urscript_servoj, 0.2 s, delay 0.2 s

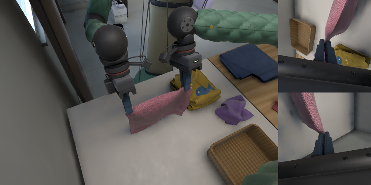R joints 23 19 -20 107 30 -91 -92, 805 -166 265, 42 25 -87, 75 44 49, 2. L joints 58 28 -81 113 34 -105 18, 693 21 264, 41 25 -88, -75 -45 -48, 5. Torso joints 936. Base. Camera 1041 -117 716, -56 -4 -83, -10 99 2
servoj([0.4030, 0.3350, -0.3418, 1.8701, 0.5278, -1.5939, -1.6121]) # right
rq_move(249) # right
servoj([1.0113, 0.4800, -1.4105, 1.9740, 0.5863, -1.8348, 0.3119]) # left
rq_move(244) # left
set_torso([0.936])
set_base([0.000, 0.000, 0.0000])

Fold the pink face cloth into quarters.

servoj([0.4465, 0.3033, -0.3743, 1.7687, 0.5077, -1.6120, -1.6266]) # right
rq_move(255) # right
servoj([1.0000, 0.5045, -1.3997, 1.9140, 0.6377, -1.7456, 0.2676]) # left
rq_move(246) # left
set_base([0.000, 0.000, -0.0001])
